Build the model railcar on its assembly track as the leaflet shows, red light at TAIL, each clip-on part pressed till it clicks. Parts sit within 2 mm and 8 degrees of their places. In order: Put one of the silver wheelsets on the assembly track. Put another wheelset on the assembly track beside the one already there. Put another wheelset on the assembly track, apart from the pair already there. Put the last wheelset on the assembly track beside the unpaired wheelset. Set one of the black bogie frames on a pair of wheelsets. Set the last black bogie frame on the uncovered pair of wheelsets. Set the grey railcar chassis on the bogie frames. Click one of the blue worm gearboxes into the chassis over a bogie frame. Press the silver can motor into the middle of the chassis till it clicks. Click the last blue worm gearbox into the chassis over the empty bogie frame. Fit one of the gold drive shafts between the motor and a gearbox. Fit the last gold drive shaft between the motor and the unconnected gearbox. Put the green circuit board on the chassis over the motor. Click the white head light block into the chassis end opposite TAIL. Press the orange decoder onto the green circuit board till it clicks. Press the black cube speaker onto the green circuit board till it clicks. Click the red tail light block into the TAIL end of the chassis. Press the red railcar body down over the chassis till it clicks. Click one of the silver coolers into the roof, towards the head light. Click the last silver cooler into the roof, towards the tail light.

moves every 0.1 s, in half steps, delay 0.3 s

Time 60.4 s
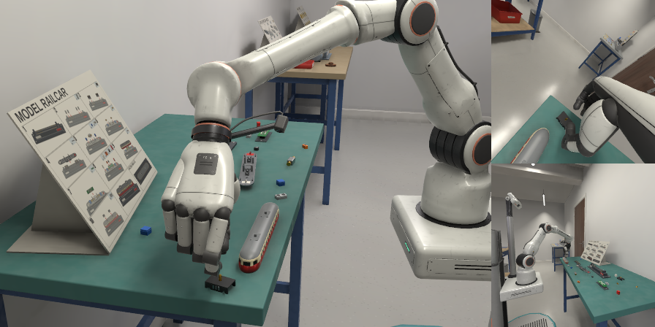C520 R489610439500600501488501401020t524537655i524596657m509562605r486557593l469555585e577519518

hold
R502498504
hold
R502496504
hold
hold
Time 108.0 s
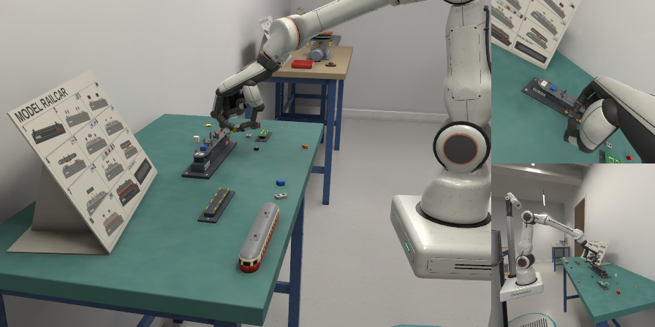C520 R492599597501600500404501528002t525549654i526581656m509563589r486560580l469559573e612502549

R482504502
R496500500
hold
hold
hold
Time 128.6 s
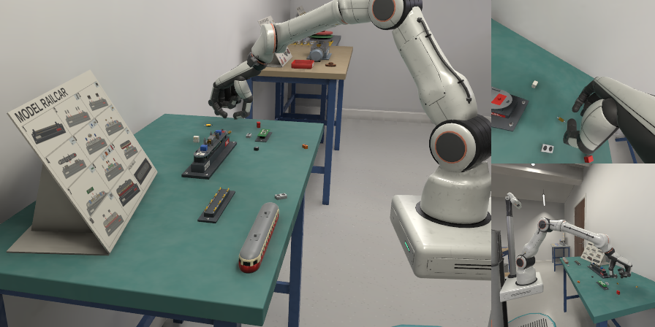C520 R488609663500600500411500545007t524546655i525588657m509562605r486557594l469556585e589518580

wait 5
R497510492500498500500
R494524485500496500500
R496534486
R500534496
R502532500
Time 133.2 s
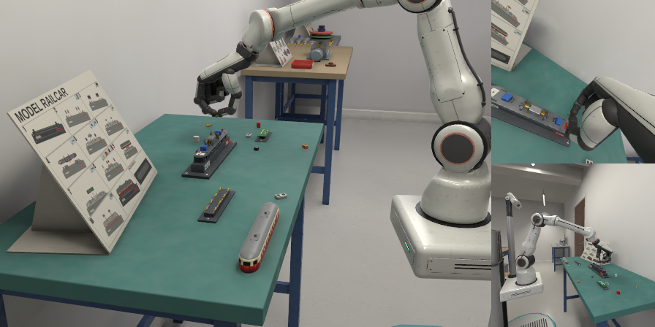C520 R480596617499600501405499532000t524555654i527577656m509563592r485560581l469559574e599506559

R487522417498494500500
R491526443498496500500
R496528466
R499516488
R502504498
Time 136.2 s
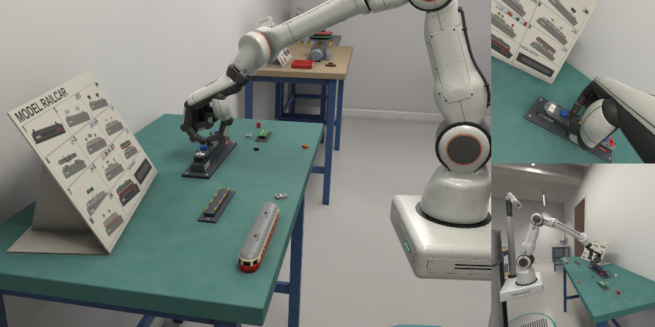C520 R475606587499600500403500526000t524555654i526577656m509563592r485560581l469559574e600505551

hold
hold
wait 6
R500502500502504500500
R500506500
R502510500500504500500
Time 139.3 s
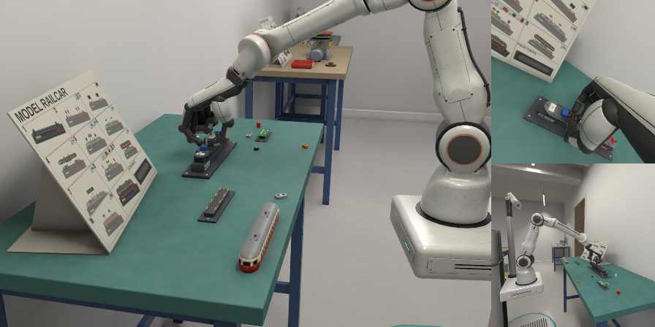C520 R475607587500600500404500529004t524547654i525586657m509561603r486558588l469555580e599505551

R501468576500528500500r500500503l500501502
R499476595500534498500r500499502
R498484603500538498500
R500490603502538500500
R500492605504538500500
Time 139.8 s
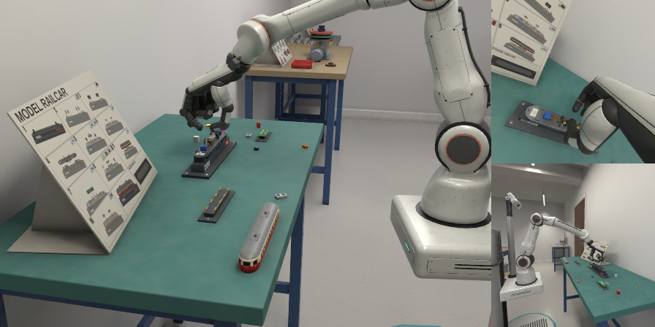C520 R474598598499600500409500542008t524546654i525588657m509562605r486558592l470555583e599505553

R500494603504538500500
R500498603502540500500
R500500603502538502500
R500502605504538500500
R500506607504540500500
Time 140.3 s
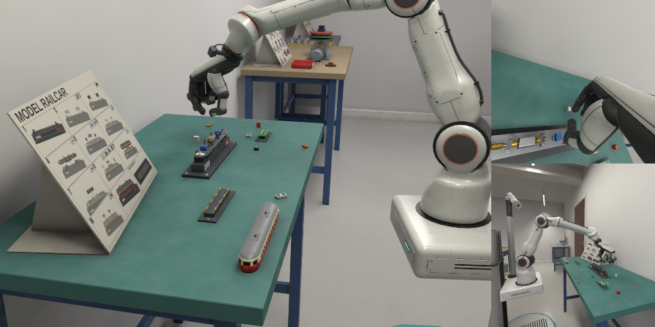C520 R474596626500600499430501571008t524545654i525588657m509562605r486557594l470556584e590510560

R498510605504540500500
R499512601504538500500
R500516603504538500500
R499524597502536500500
R498532589502534500500
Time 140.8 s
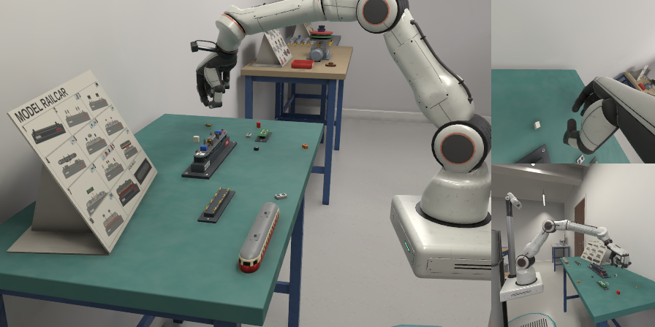C520 R473597654500600499460501592008t524545654i525588657m509562605r486557594l470556584e578520572

R498536571504528500500
R501538544504516500500
R500530522
R501514506
hold
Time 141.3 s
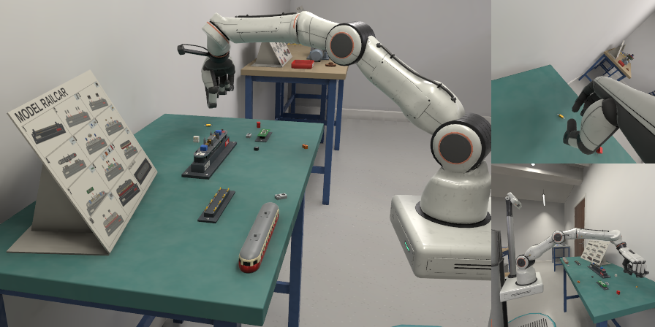C520 R472604679500600499491501600008t524545654i525588657m509562605r486557594l470556584e564542586

hold
hold
hold
hold
hold
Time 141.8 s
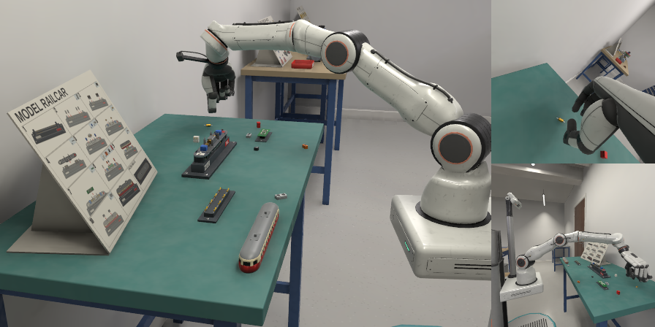C520 R472608682500600500494500600008t524545654i525588657m509562605r486557594l470556584e563545588

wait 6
R492510497500496500500
R484524498500492500500
R488534497
R498532500
R502530500
R504524498
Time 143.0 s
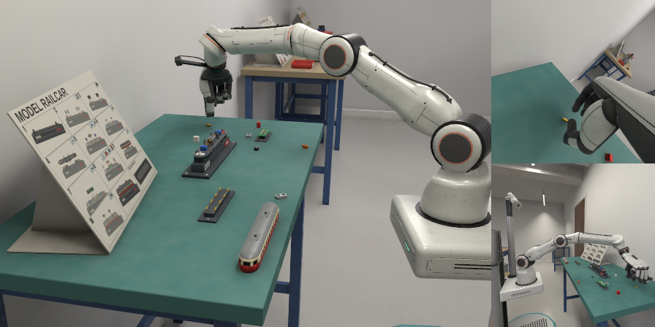C520 R470613682501600500490500600008t524545654i525588657m509562605r486557594l470556584e562548589

R502516498
R502510498
R502508498
R502502498
hold
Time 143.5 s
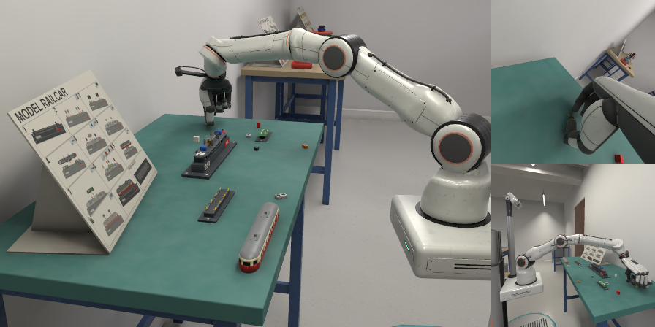C520 R470619682500600500490500600008t524545654i525588657m509562605r486557594l470556584e562548589

R502498498t500503500i500497500
Rt500505500i500495500
Ri500495500
Rt500503500i500495500
Rt500502500i500495500
Rt500502500i500495500
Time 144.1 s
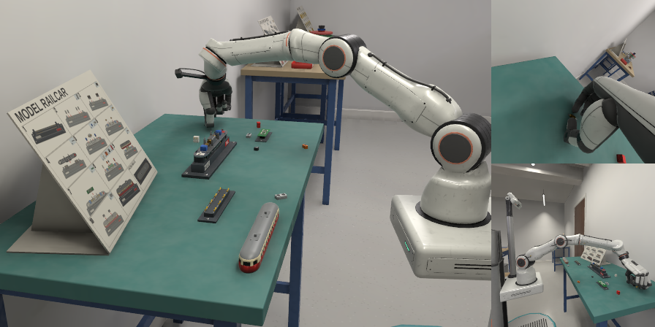C520 R470621682500600500490500600003t524549654i525585657m509562605r486557594l470556584e562548589

Rt500503500i500495500
Rt501504500i501495500
Ri501495500
Rt500504500
Rt500500499i500499499
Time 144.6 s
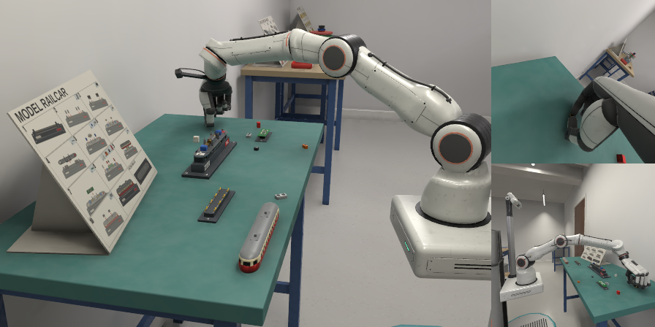C520 R470621682500600500490500600000t524552655i526578657m509562605r486557594l470556584e562548589

Rt500503498i500497498m500500496r500501497l501500497
Rr500500496l501501496
R502492500t501504498i501496498m500500495r500500496
R502482498500498500500m500500495r500500496l501501496
R503464490500490500500r500500496
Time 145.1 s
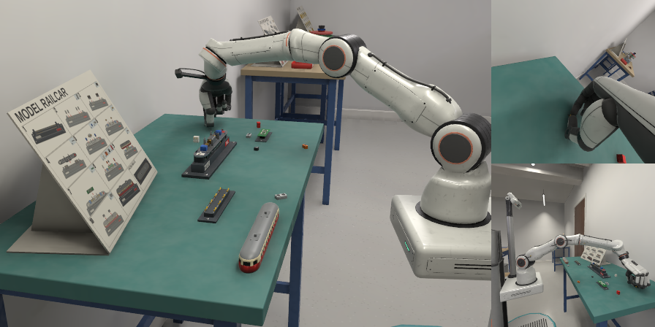C520 R470621682500600500490500600000t524554654i526576657m509562602r486557591l470556582e562548589

R505450477500482502500i500496498m500500496r500501496l500501497
R507448459500474502500m500500496r500501496l500501497
R510454443500468500500
R510462430500464500500m500500496r500501497l500501497
R512468426500464500500
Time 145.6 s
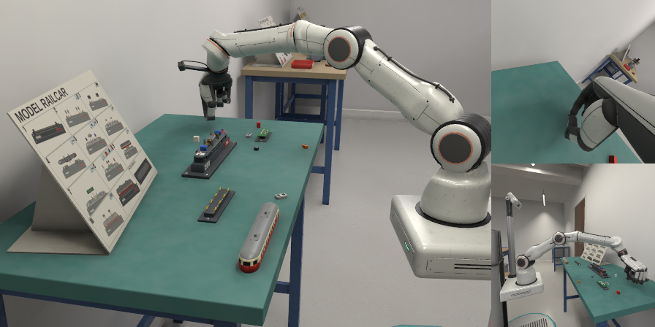C520 R470613679500600500480500598000t525554654i526576657m509562597r486557586l470557577e564542587

R512474424498464500500m500501497r499502498
R512480424498464500500
R513484422498462500500
R513484420498462500500
R513488422496464500500
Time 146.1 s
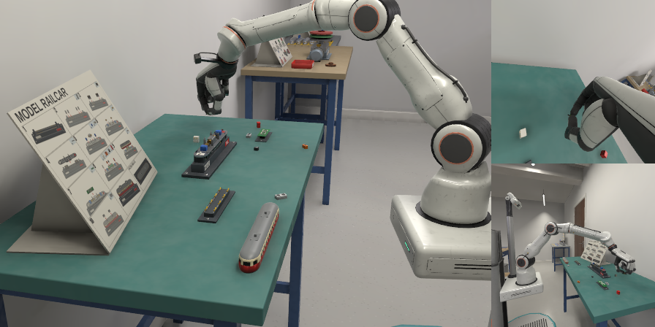C520 R473605660500600501449499586000t525554654i526576657m509563592r486559582l469559574e576523577

R511490420496464500500
R511492422498464500500
R511494422498464498500
R513496422496462498500
R511496422496462500500
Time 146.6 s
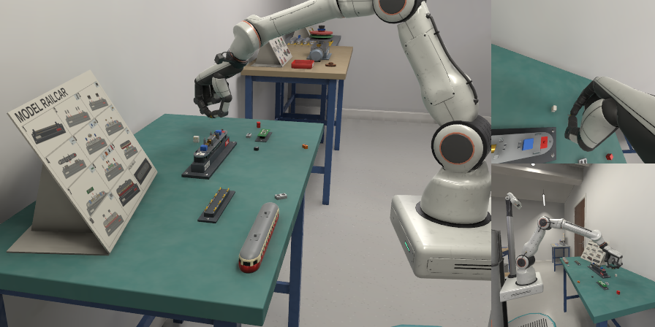C520 R476602637500600502421499561000t525554654i526576657m509563591r486560582l469559574e590512566

R511500422496464500500
R512502424496466500500
R509506439496476498500
R507508457498490498500
R503508477498496500500
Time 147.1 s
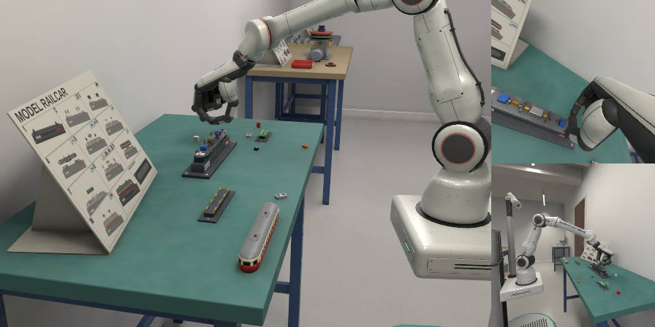C520 R478602618500600501406499533000t525554654i526576657m509563591r486560582l469559574e596508560

R503500494
R502498500
hold
R502498500498500500500
hold
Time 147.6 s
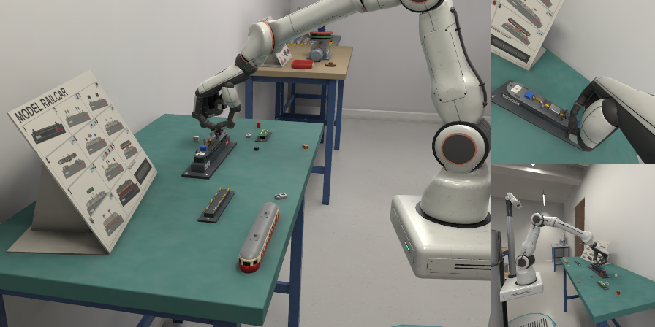C520 R480603610500600501403499525000t525554654i526576657m509563591r486560582l469559574e598506558

R502498500
hold
hold
R502508498500502500500
R502516498500504500500
R502518498500504500500
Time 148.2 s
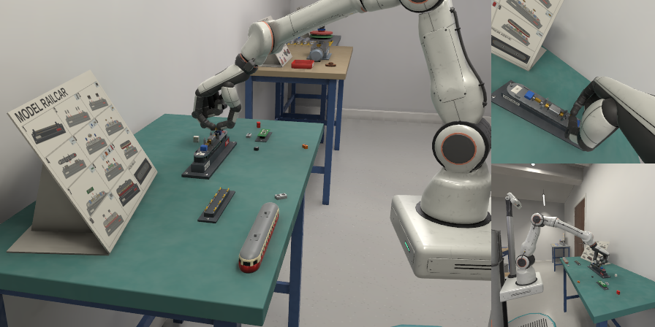C520 R480603610500600500403500525000t525554654i526576657m509563591r486560582l469559574e598506558

R502512500
R504508500
R504508500
R502508498
hold
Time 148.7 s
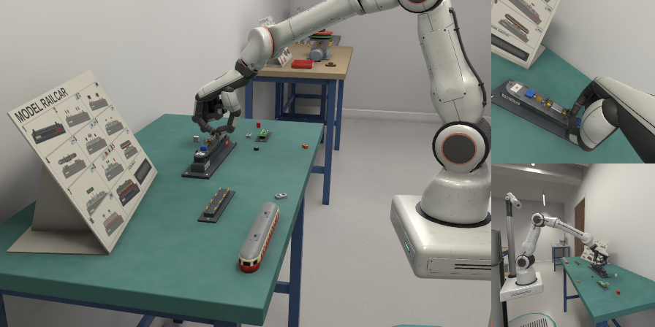C520 R479606610500600500404500527000t525554654i526576657m509563591r486560582l469559574e597507558

hold
hold
R502502500
R502498500
R502494500
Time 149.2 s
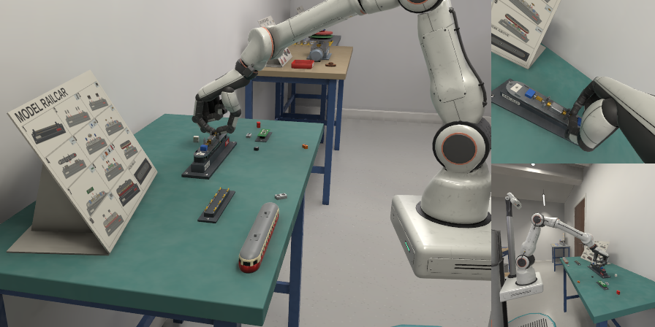C520 R480606610499600500404499527000t525554653i526576657m509563591r486560582l469559574e597507558

R502490500
R502488500
hold
R502496498
hold
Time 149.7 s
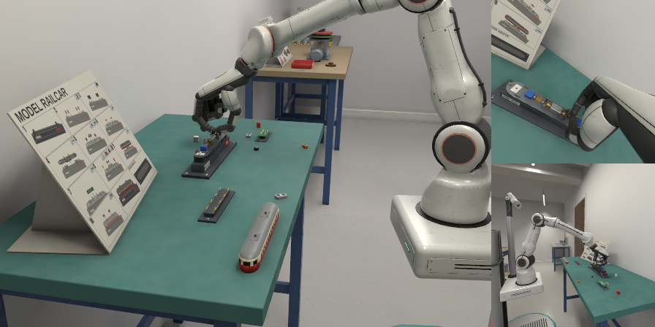C520 R480605610500600500404500527000t525554654i526576657m509563591r486560582l469559574e598507558

hold
R502498500
hold
hold
R502498502
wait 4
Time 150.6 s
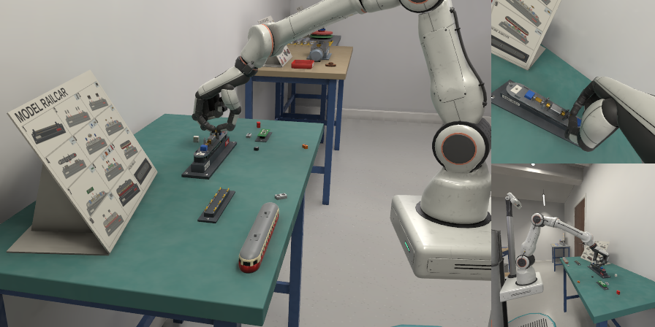C520 R480605610500600500404500527000t525554654i526576657m509563591r486560582l469559574e598506558

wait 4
R502502500
R502506500500502500500
R502508500
R502508500
R502508500t500503499
R502506500
hold
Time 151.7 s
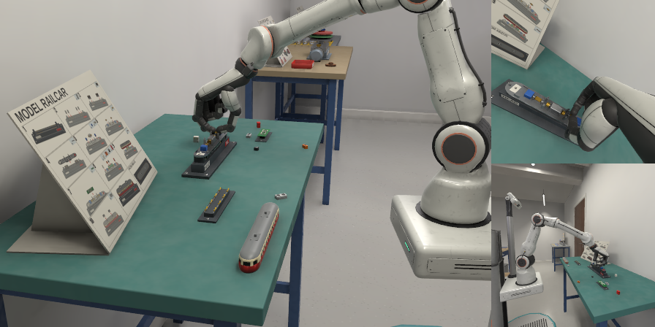C520 R480606610500600500404500528000t525554654i526576657m509563591r486560582l469559574e598507558

hold
Ri501497498
Rt500501500i500499500
Rt500499500i500501500
Rt500498500
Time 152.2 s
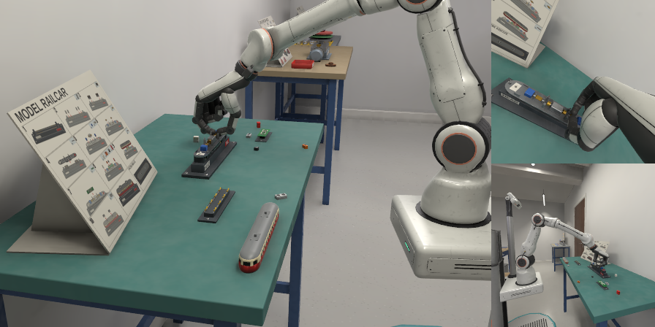C520 R480607610500600500404500528000t525554654i526576657m509563591r486560582l469559574e597507558

Rt500497500i500502500
Rt500497500i500503500
Rt500494500i499508500m500499502r500499502l500499502
Rt500496500i499509499m500497505r500500505l500500504
Ri499506500m500500509r500499506l500500505
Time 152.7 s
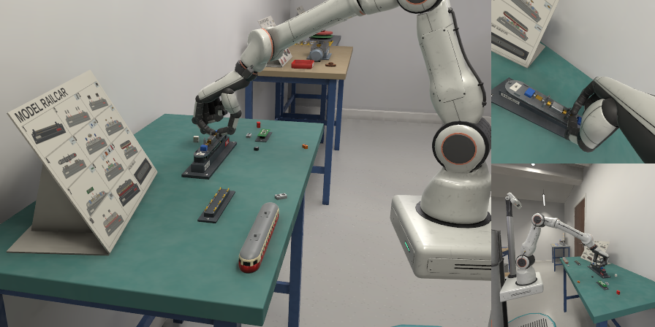C520 R480607610500600500404500528000t524552654i526578657m509563591r486560582l469559574e597507558

Ri500501500m500500509r500500505l500500504
R502496502m500501508r500501504l501497505
R509480509t500501500i500499500m500500503r500500503l501497505
R518466520t500498500i499503500m499500503r500500503
R537460540500498500500t500493501i499507500l501500502
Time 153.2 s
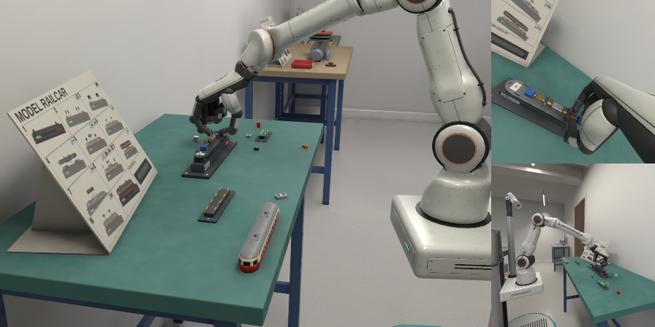C520 R480607610500600500404500528005t524547654i525586657m509562599r486559588l469558579e597507558

R553468558m500500502r500499502
R562478569500496500500t500495500m500500501
R565486573500496498500
R567494575500496498500r500499501
R567500575
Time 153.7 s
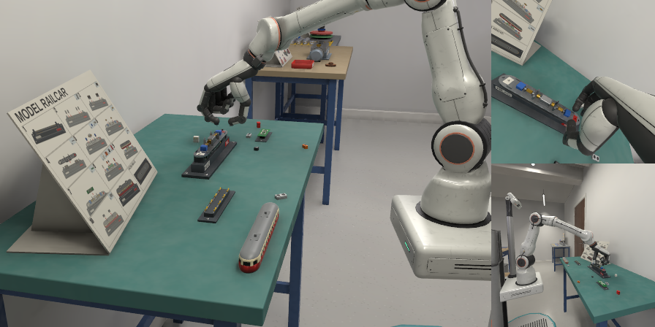C520 R487600619500600500404500527013t524542655i525591657m509562605r486559592l470555584e602506559

R567508575500498498500
R565516573500496498500
R560526568
R548532555500498498500
R532534535
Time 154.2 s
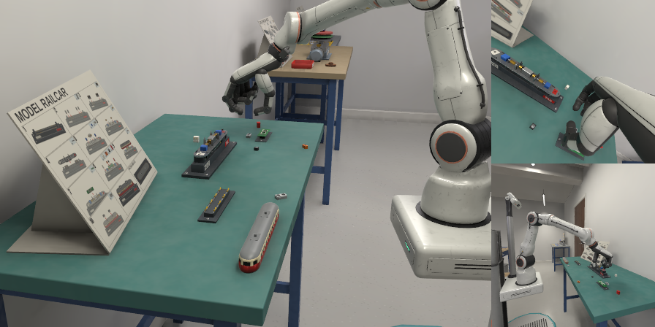C520 R504599639499600500403499524015t524540654i525593657m509562605r486557594l470556584e605506564

R518532518
R506518503502500500500
hold
hold
hold
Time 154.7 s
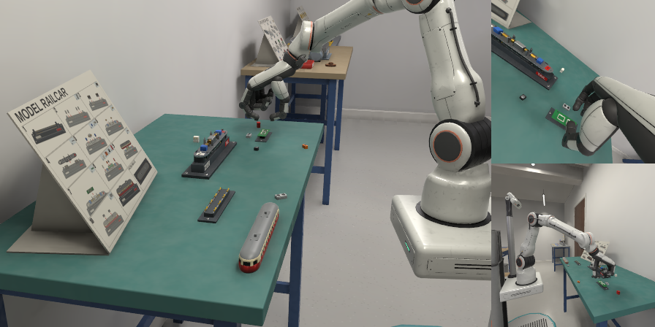C520 R515608652500600500402500522015t524540654i525593657m509562605r486557594l470556584e605508571

hold
hold
hold
R500498498
hold
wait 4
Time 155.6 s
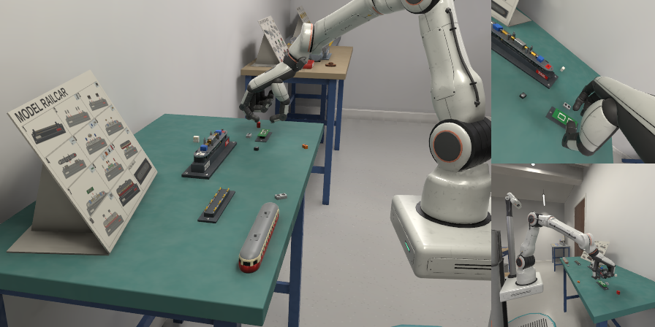C520 R515608652500600500402500522015t524540654i525593657m509562605r486557594l470556584e605508571

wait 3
R500506498
R500516498500498500500
R500528498
R502532500
R502530498
R502524498
R502518498
R502514500
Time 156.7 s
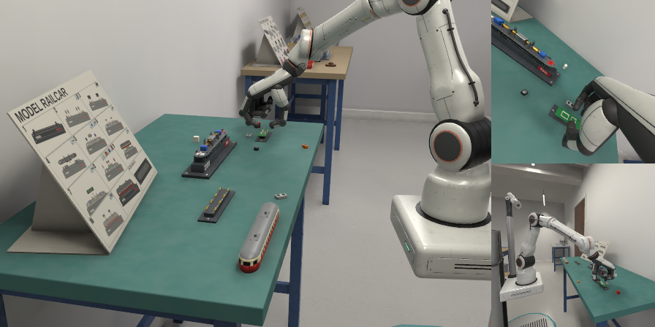C520 R515614652500600500402500521015t524540654i525593657m509562605r486557594l470556584e603509573

R500508500
R500504498
hold
hold
hold
